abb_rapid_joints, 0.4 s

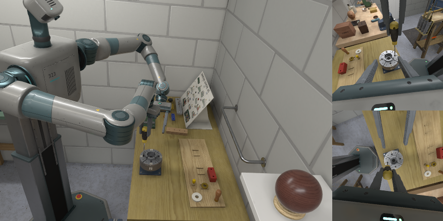R joints 83 -6 -93 97 -98 88 16, 449 171 250, 0 0 -100, 100 -6 0, 31. L joints 75 77 -110 115 -45 29 -84, 467 277 198, 18 -77 -61, -98 -22 0, 75. Torso joints 916. Camera 843 -751 1043, -25 80 -54, 93 35 8
T_ROB_R: MoveAbsJ [82.7,-5.5,-93.4,97.1,-97.6,88.4,16.5], vmax, fine, tool0;
T_ROB_R: g_MoveTo 31.0;
T_ROB_L: MoveAbsJ [74.8,76.7,-110.3,114.7,-45.5,28.5,-83.6], vmax, fine, tool0;
T_ROB_L: g_MoveTo 74.7;
Set_torso [915.5];

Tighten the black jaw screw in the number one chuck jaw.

T_ROB_R: MoveAbsJ [79.3,-5.1,-90.6,97.4,-100.7,91.7,73.6], vmax, fine, tool0;
T_ROB_R: g_MoveTo 21.2;
T_ROB_L: MoveAbsJ [74.7,76.7,-110.3,114.6,-45.3,28.6,-83.7], vmax, fine, tool0;
